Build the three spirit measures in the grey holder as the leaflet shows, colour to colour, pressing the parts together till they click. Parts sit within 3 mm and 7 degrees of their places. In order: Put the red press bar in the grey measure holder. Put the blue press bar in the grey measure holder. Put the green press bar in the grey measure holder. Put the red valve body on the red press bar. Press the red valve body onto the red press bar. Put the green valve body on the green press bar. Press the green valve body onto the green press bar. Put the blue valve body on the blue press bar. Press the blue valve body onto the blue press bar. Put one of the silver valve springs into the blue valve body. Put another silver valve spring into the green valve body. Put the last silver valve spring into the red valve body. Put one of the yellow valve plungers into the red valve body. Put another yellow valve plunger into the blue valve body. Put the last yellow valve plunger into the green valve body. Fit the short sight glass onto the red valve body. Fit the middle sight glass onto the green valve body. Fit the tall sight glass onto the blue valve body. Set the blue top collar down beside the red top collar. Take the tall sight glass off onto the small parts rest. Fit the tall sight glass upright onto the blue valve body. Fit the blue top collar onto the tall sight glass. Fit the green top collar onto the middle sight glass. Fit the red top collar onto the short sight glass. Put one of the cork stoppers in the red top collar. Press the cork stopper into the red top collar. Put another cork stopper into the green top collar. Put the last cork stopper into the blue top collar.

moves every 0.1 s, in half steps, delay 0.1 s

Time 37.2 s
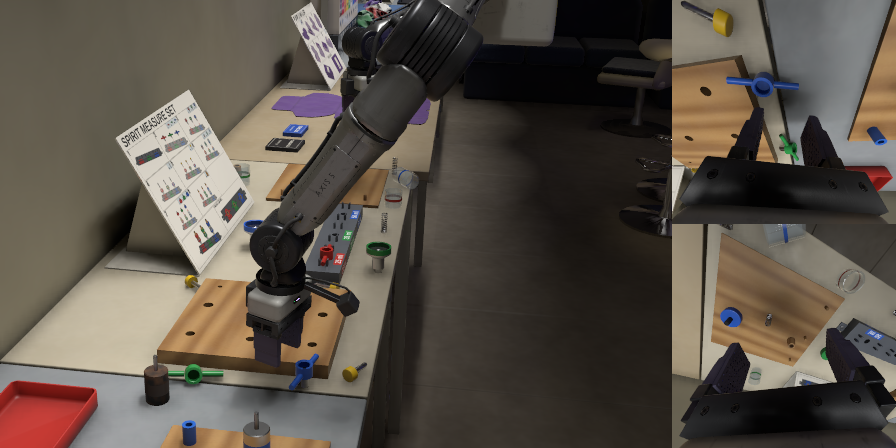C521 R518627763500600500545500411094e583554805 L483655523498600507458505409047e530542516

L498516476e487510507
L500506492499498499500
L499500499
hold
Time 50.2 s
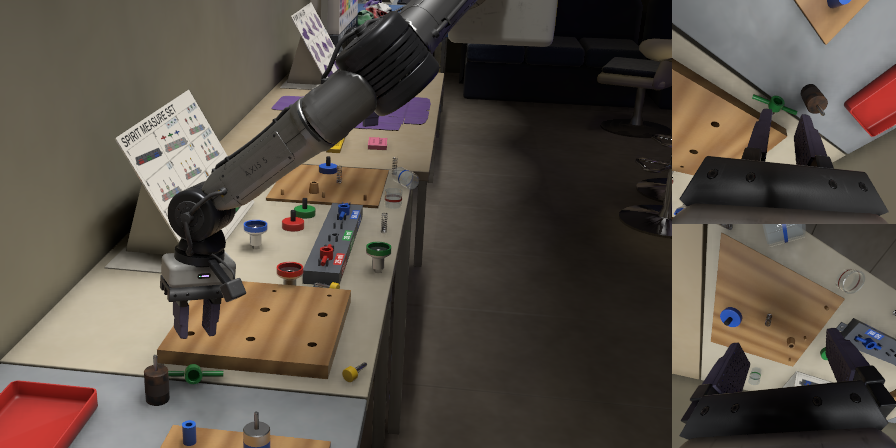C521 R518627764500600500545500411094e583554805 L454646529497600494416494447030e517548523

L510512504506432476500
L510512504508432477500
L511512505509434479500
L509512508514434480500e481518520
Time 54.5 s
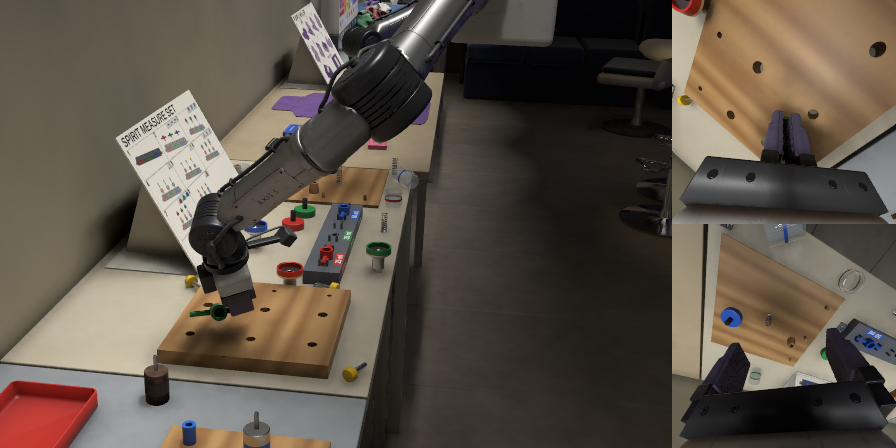C521 R518627763500600500545500411094e583554805 L468655571514591539530533411007e517558528

L525506598
L518514572
L511520546
L506514520
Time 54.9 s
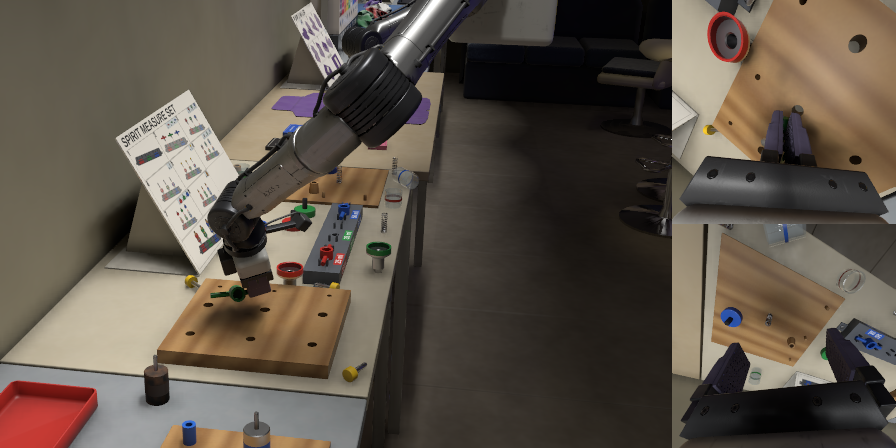C521 R518627764500600500545500411094e583554805 L472657587514591539530533411007e514561532

L503506506
hold
hold
L499510499
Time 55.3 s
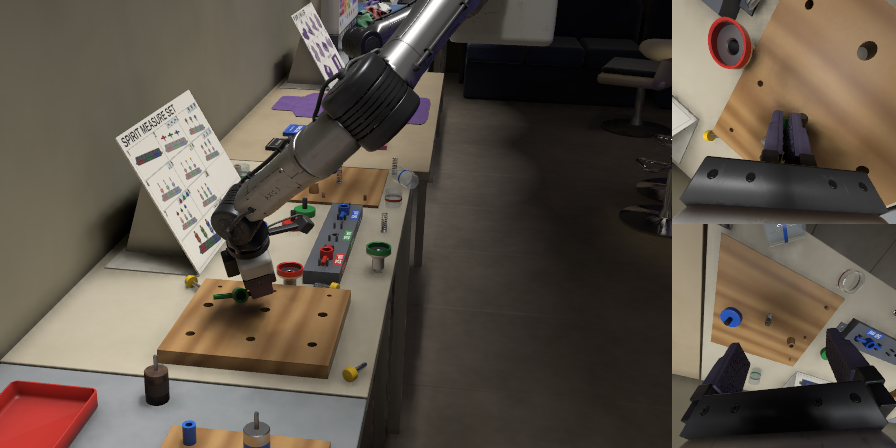C521 R518627763500600500545500411094e583554805 L473658588514591539530533411007e514562532

L499520499
L500516500
hold
L500500500
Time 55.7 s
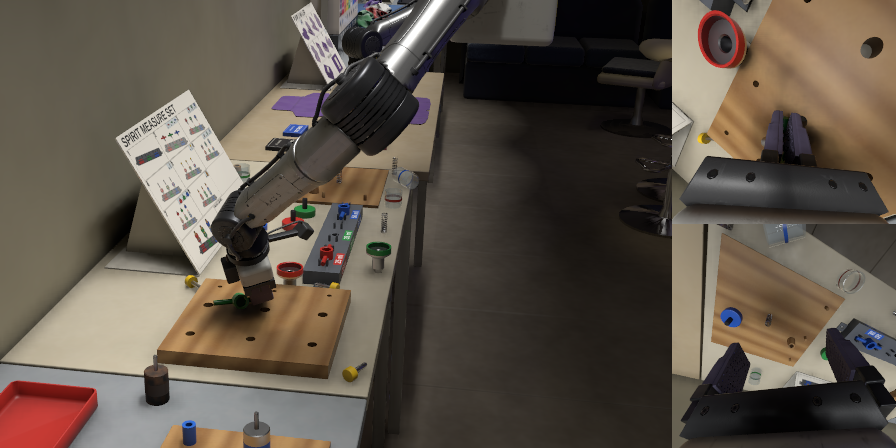C521 R518627764500600500545500411094e583554805 L472661588514591539530533411007e514564534

hold
L500500500500502500527
hold
hold
hold
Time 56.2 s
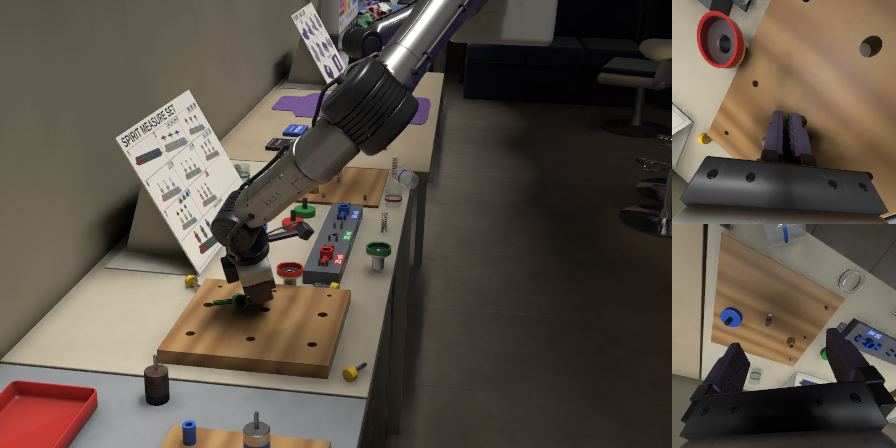C521 R518627764500600500545500411094e583554805 L472661588514591539530533410016e514564534

hold
hold
hold
hold
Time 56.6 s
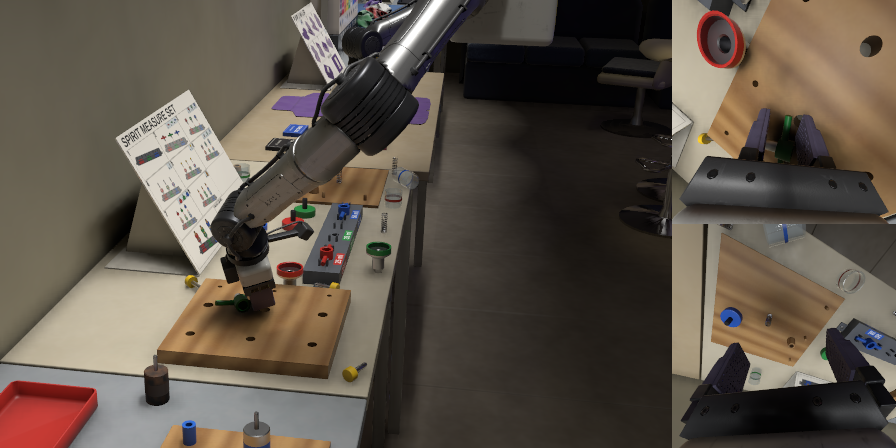C521 R518627763500600500545500411094e583554805 L472661588514591539530533410034e514564534

L500472500499502501514
L499444499497510503500
L495440487492530509500
L494452480488550513500
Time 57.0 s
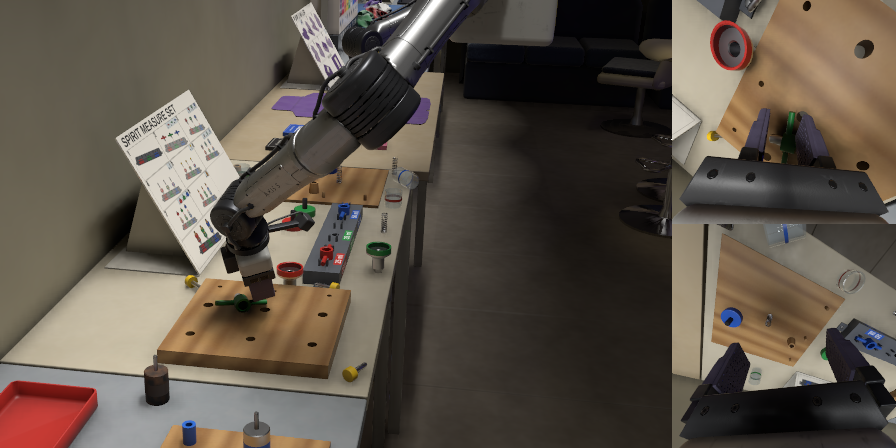C521 R518627763500600500545500411094e583554805 L472653587515592536523532408034e514558530

L492472479486560517500
L491490480489562520500
L490498479492562523500
L491500478494564524500e496486496
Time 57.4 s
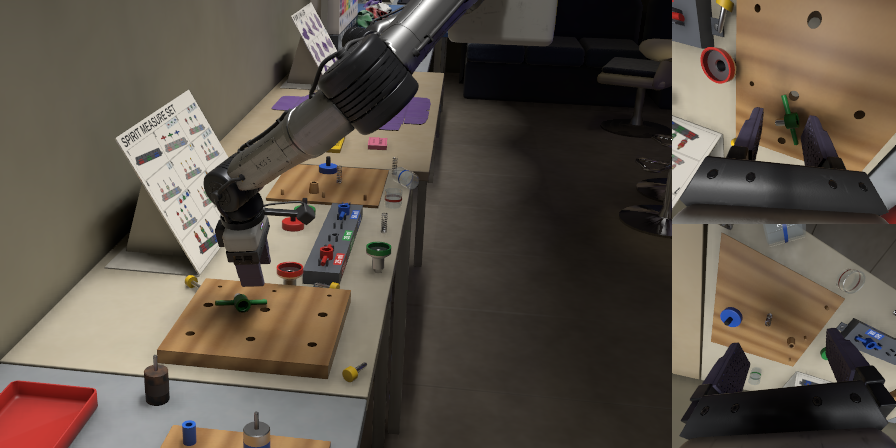C521 R518627764500600500545500411094e583554805 L470648583514597521477524406048e513555529

L490498479496564524500
L488498481502564524500
L491498483505566524500
L491498483508566524500
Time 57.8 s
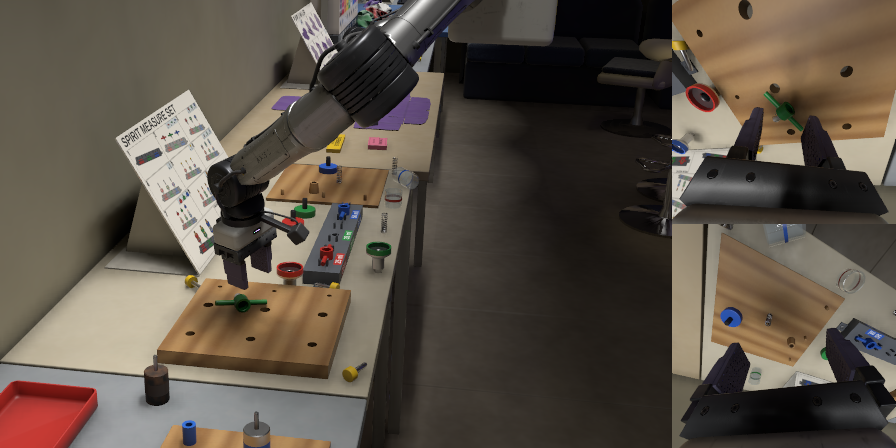C521 R518627764500600500545500411094e583554805 L468648578505599516431514429048e514552527

L490498485509566522500
L491500486512562519500
L494510489512550517500
L494518492509536511500
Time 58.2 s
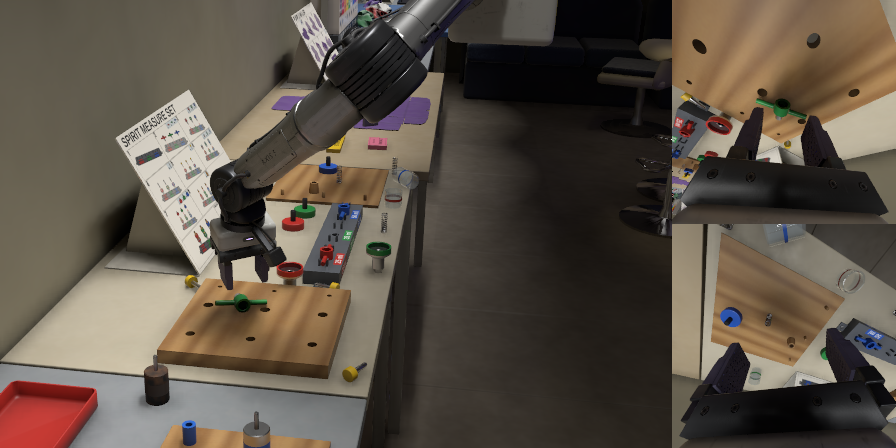C521 R518627763500600500545500411094e583554805 L466648575498597523405505469048e516550525

L497512497504520504500
L499504499501506501500
hold
hold
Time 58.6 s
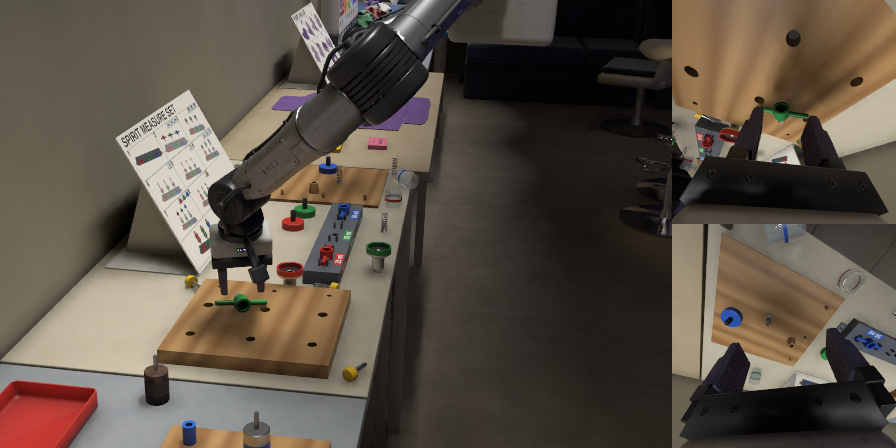C521 R518627764500600500545500411094e583554805 L466650574497597526402502482048e516551526

L500480506494492494500
L502468510487484490500
L503496511484480488500e481500512
L507534513485480486500
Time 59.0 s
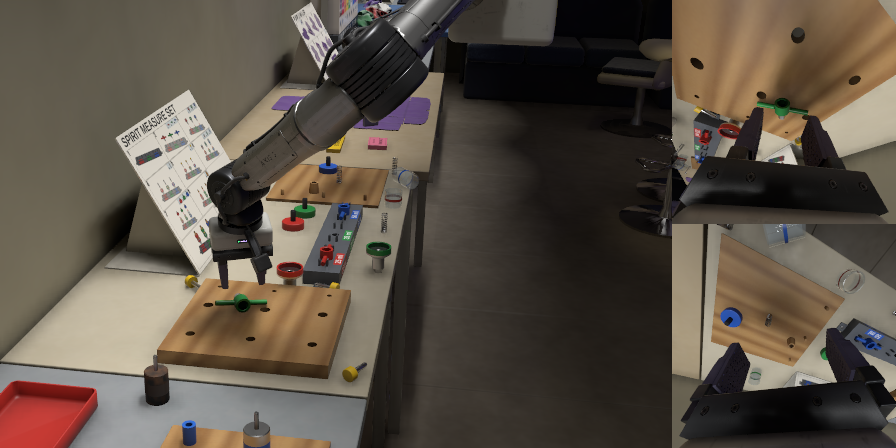C521 R518627763500600500545500411094e583554805 L466646575500598520404505474048e514550526

L503532511
L502512504497496497500
hold
hold
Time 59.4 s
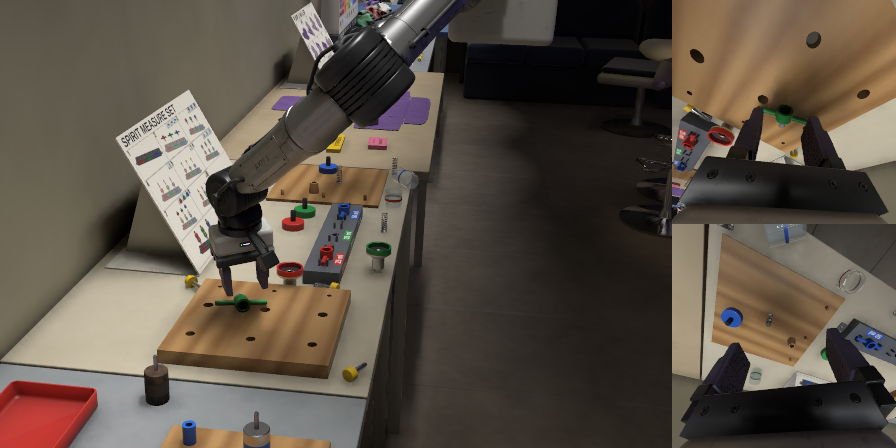C521 R518627763500600500545500411094e583553805 L467651577504599515406509466048e511553529

L500480500499500501500
L500466500494500506500
L499482501481498515500
L497508506472496523500
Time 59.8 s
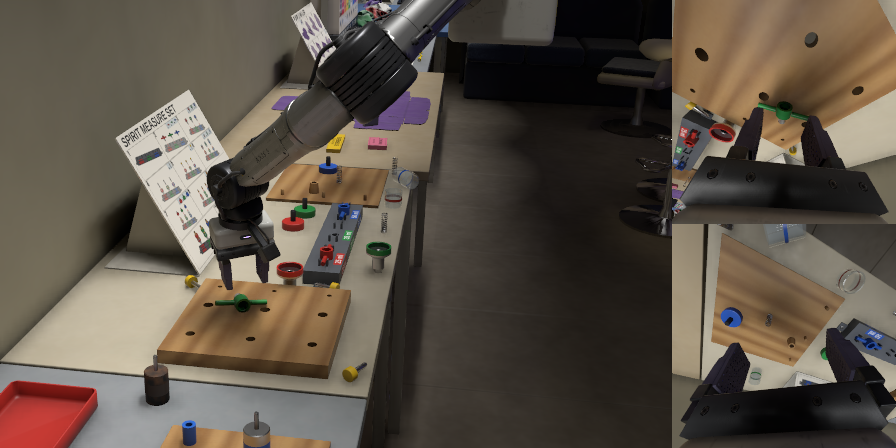C521 R518627763500600500545500411094e583553805 L466647577500599511406504465048e512551528

L499524510477496522500
L499530504485496513500
L500520500492498506500
hold
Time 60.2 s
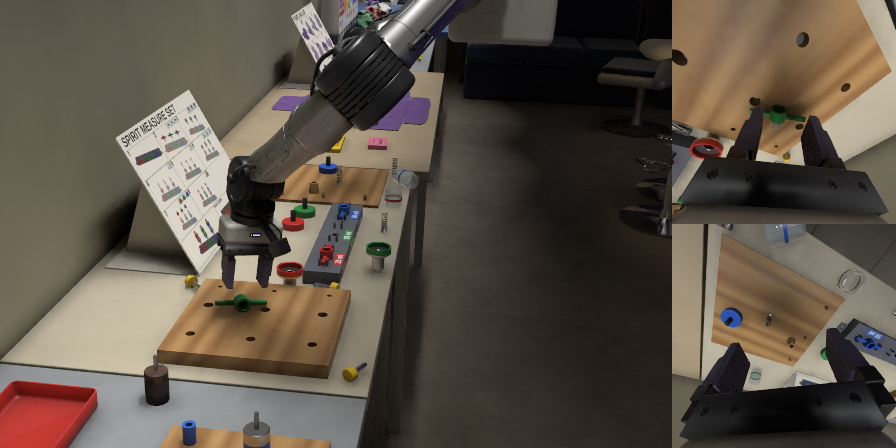C521 R518627764500600500545500411094e583554805 L466652578488599495408487463048e511555530

hold
hold
L500530500
L500556500501500499500
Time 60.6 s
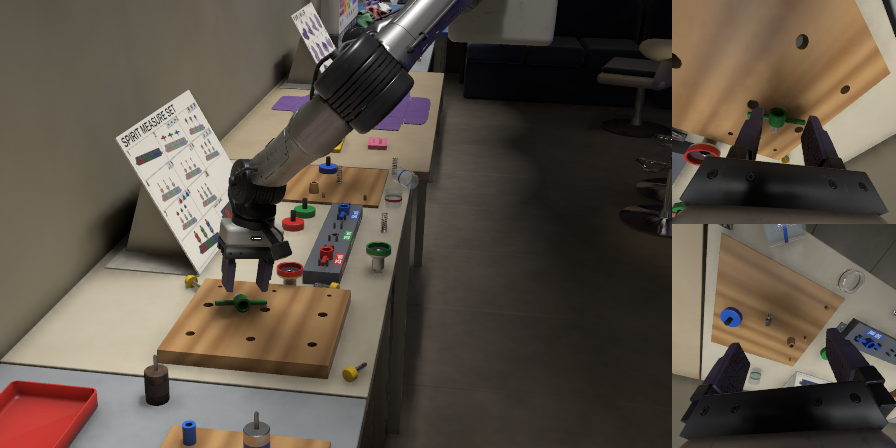C521 R518627763500600500545500411094e583553805 L466653578487599495408486464048e511557531

L501556501
L500538500
L500520497
L500506500
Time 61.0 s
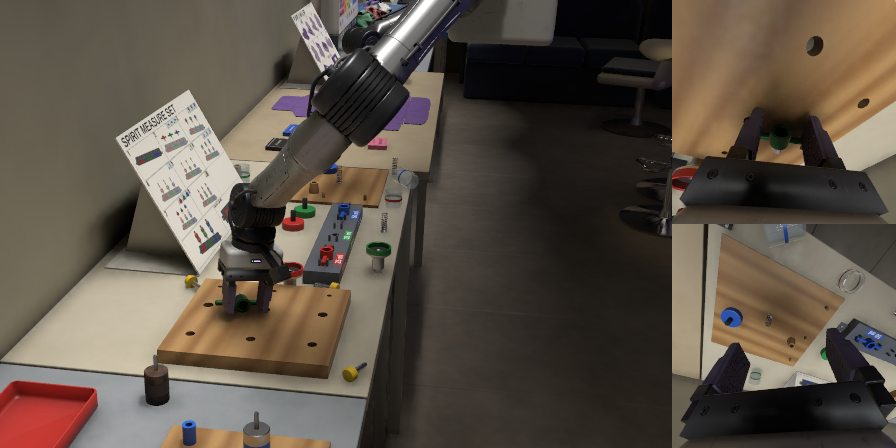C521 R518627763500600500545500411094e583554805 L466663578488599495408487464048e510562535

hold
L500500500500500500460
L500500500500500500460
L500500500500500500460
hold
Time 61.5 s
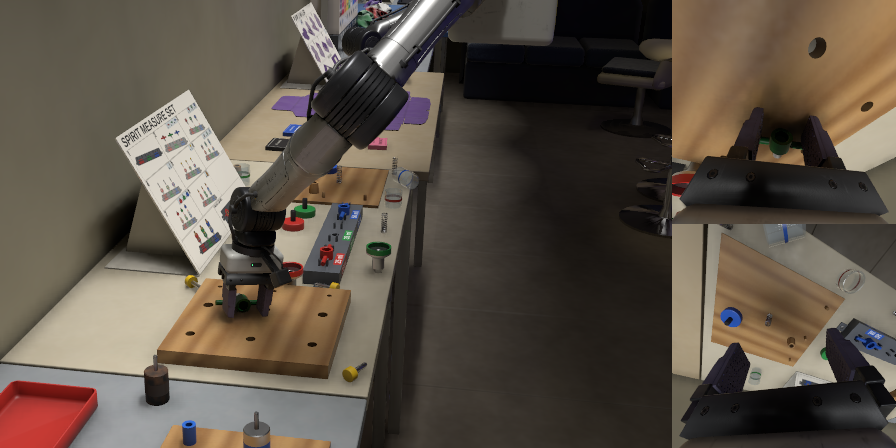C521 R518627763500600500545500411094e583554805 L466664578488599495408487464047e510562535

L500500500500500500460
L500500500500500500467
hold
hold
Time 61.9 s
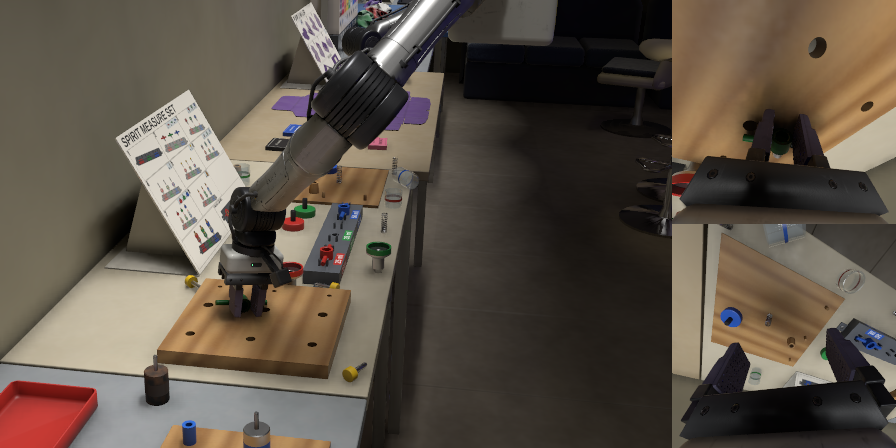C521 R518627763500600500545500411094e583554805 L466664578488599495408487464025e510562535

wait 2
L501470501499498499500
L504444507497490497500
L510438518491468495500e490478493
L521448536484446488500
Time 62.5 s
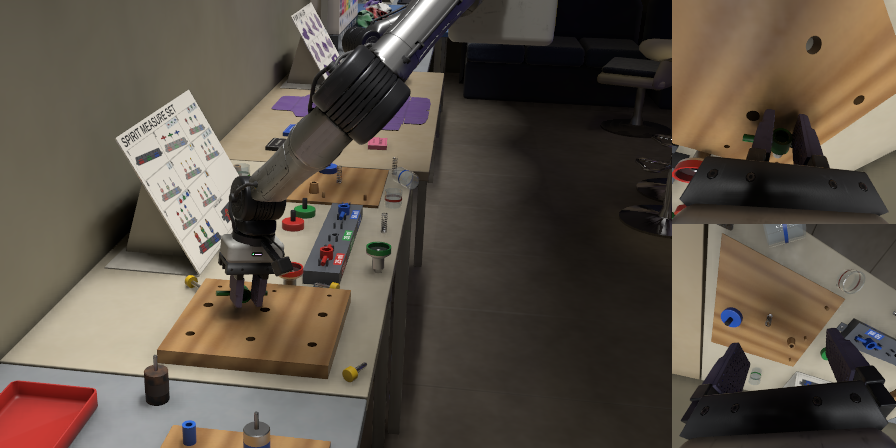C521 R518627763500600500545500411094e583554805 L467656579490599493410487458025e510558533

L527466547483434483500
L528484549482430481500
L531492549484430479500
L530494550488430478500
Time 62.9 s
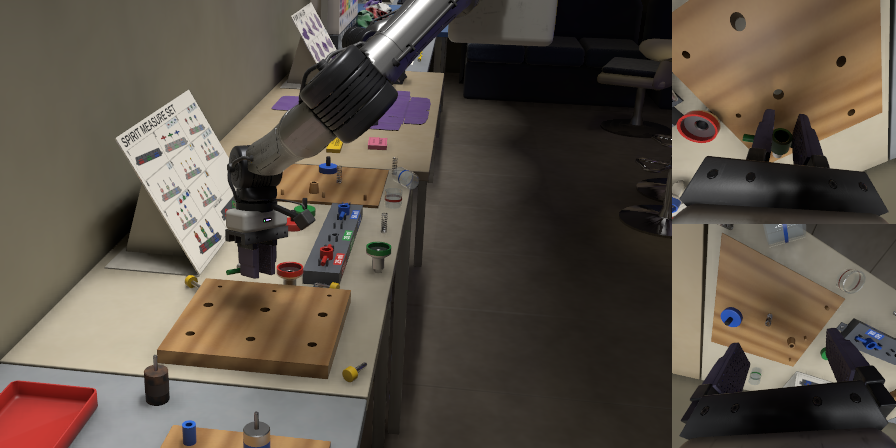C521 R518627764500600500545500411094e583554805 L473649589509598480439489421025e505563540

L531494552491430475500
L531492554494430475500e487524531
L530492556496432475500e494520524
L528492554502432474500e502520518
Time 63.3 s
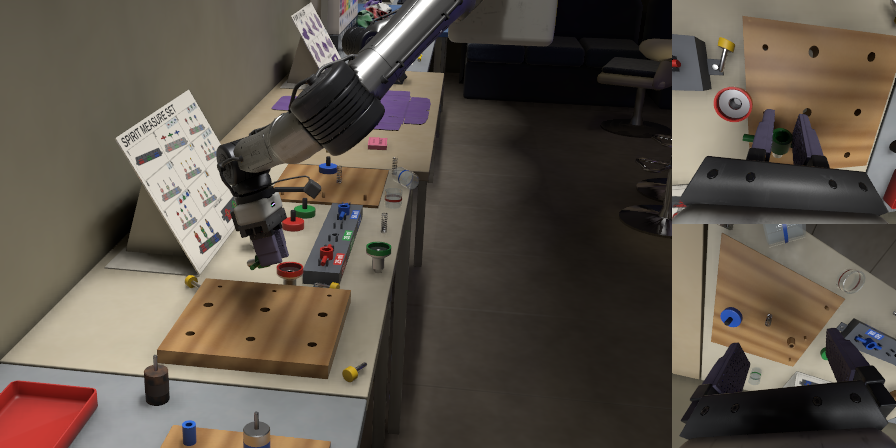C521 R518627764500600500545500411094e583554805 L479648600536592486485490402025e502569547

L528492554505430474500
L527492559506430476500
L526492560511432477500
L524490559512432478500
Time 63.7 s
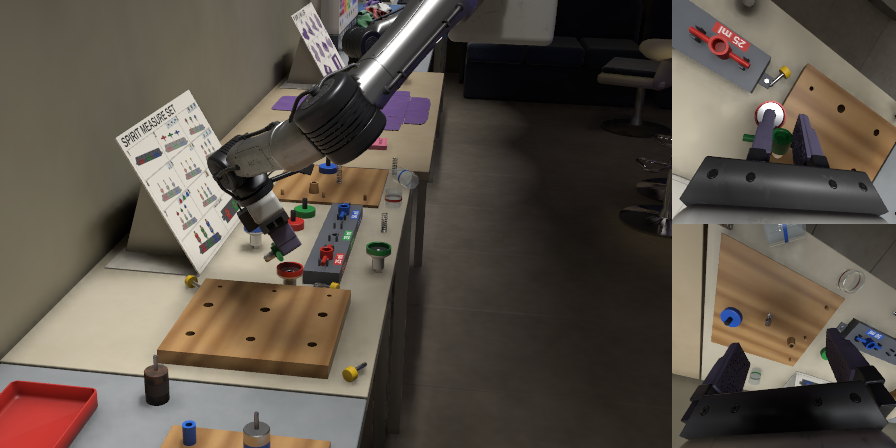C521 R518627764500600500545500411094e583553805 L485646613554583513535492407025e506573548

L523490557516432480500
L521490559519432482500
L519492559521430484500
L519490559522430488500
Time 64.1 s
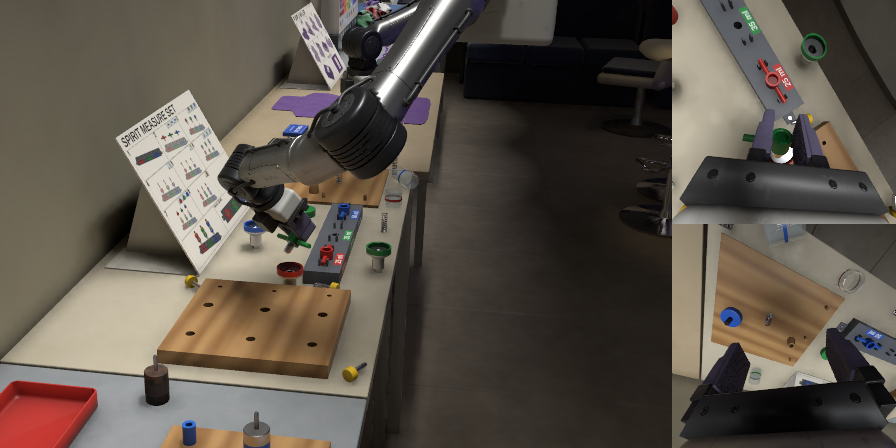C521 R518627763500600500545500411094e583553805 L490644626549571550576493435025e516578544

L517490558524432492500e556514476
L514490558525432494500
L513490556525430496500
L513490553526432502500
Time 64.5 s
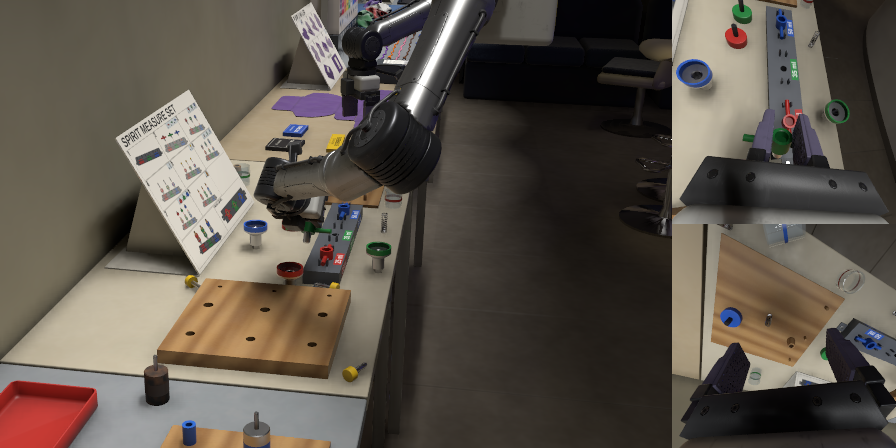C521 R518627763500600500545500411094e583554805 L493642639519557580598494481025e528582541

L511490546523438505500
L508492541520446505500
L508490541520450508500e583544526
L511488541519452509500e634568553
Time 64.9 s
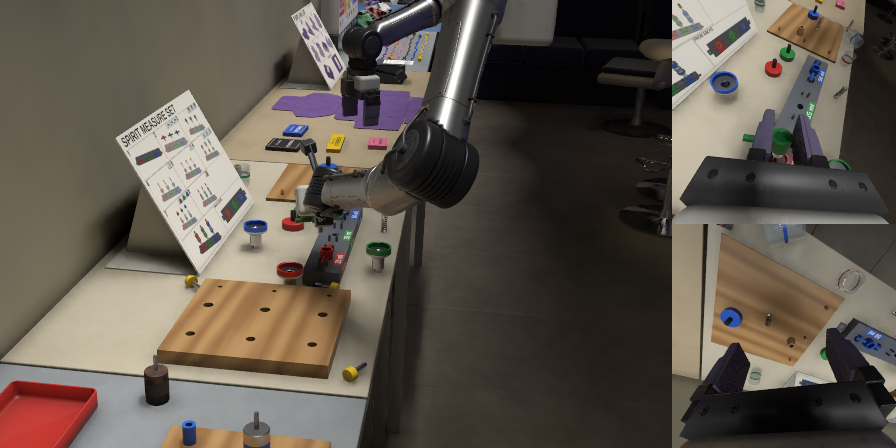C521 R518627763500600500545500411094e583553805 L495640648480543588597496524025e543589543

L512490536516450509500e668572582
L509492534516446512500e684562617
L508492535516440515500
L512492536516434518500
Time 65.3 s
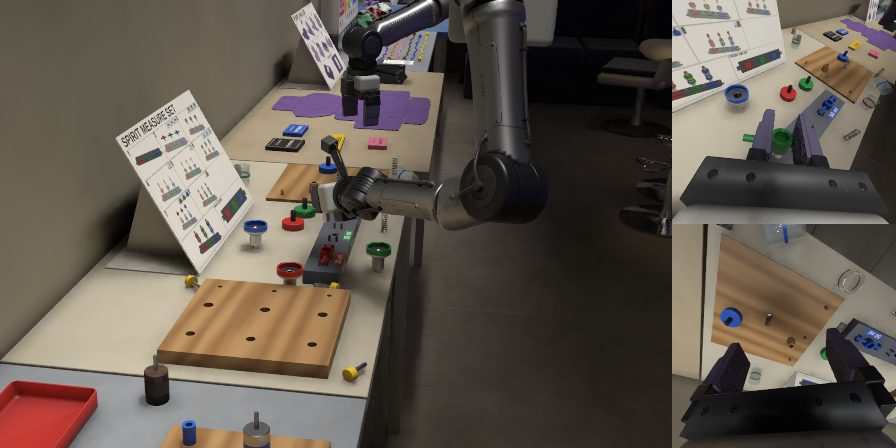C521 R518627763500600500545500411094e583554805 L497638656445529578581497558025e580602567

L515492539513432521500
L515492539512432522500
L515498539509432522500
L514512535505440521500
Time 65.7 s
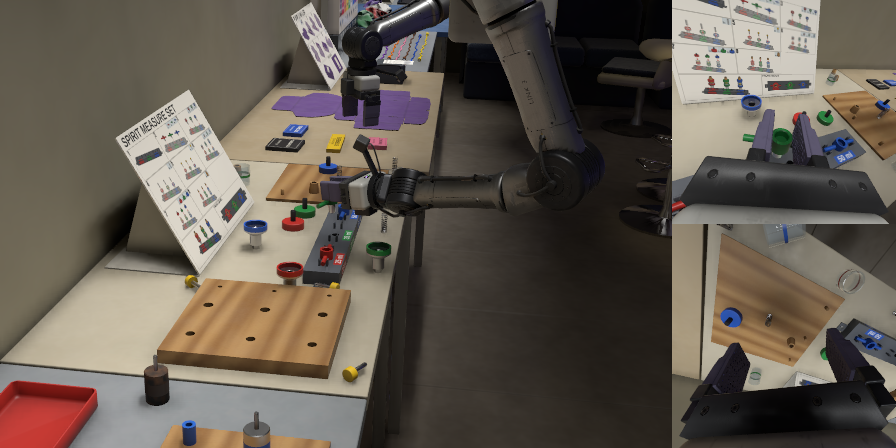C521 R518627764500600500545500411094e583554805 L500636664410511543543498590025e601602599

L512538528502456516500e490504589
L506554517500472511500e470510557
L504556507500488506500
L503542503
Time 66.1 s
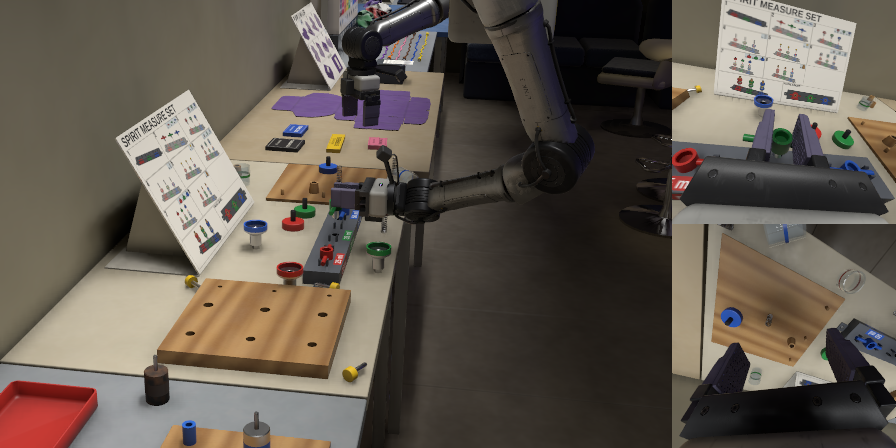C521 R518627764500600500545500411094e583554805 L503645669401500515515500599025e596603612

L500522500500500500500
hold
hold
hold
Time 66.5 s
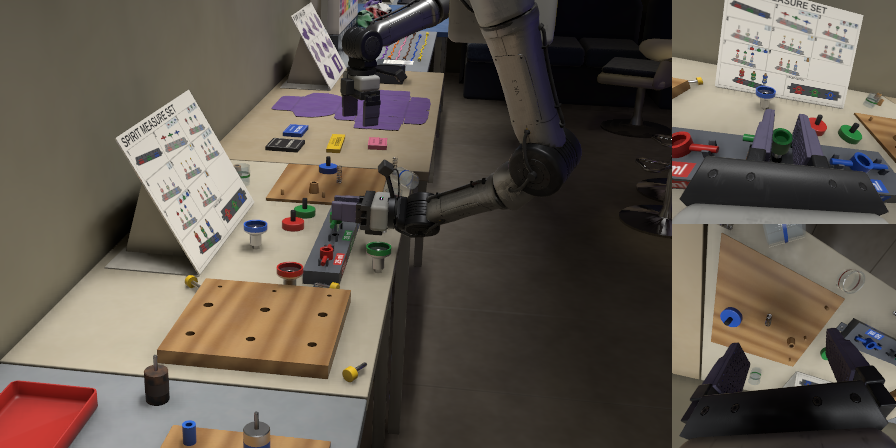C521 R518627764500600500545500411094e583554805 L503649670401499515515500599025e594604612

L500512500501496499500
L500526500501494499500
L500532503501496499500
L500532500
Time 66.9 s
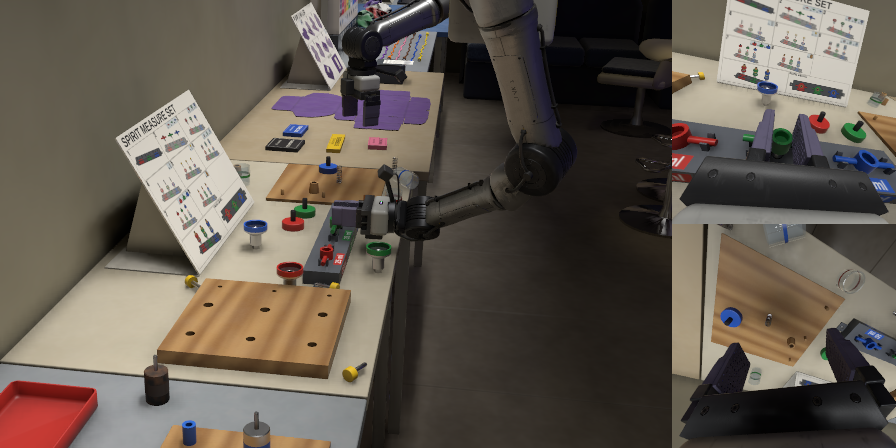C521 R518627764500600500545500411094e583554805 L503654670401500512512499599025e591605614

L500520500
hold
hold
L500500500
L500500500500498500510
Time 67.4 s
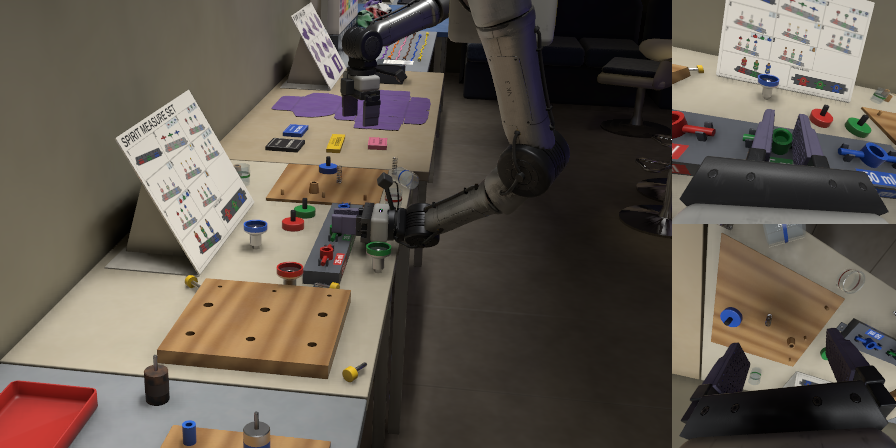C521 R518627763500600500545500411094e583554805 L503656670401501512512499599025e590606615

L500500500500498500507
L500500500500500500500
hold
hold
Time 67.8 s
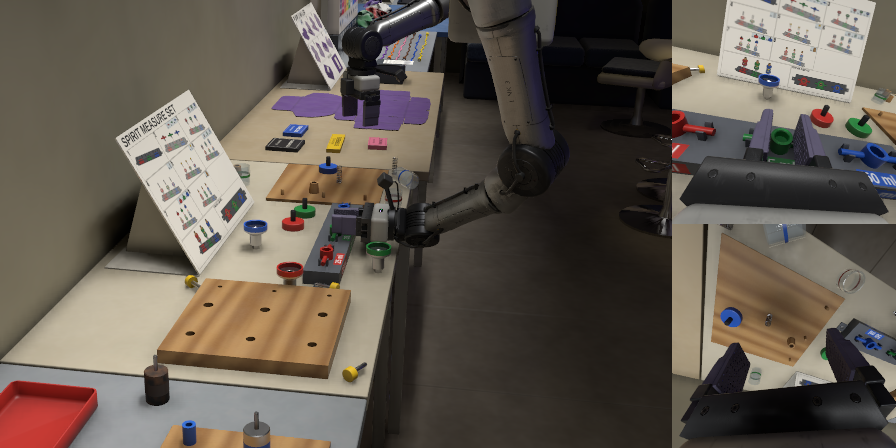C521 R518627763500600500545500411094e583554805 L503656670401501511511499599035e590606615

hold
hold
hold
L503472497499502499539
L508446491498508493500
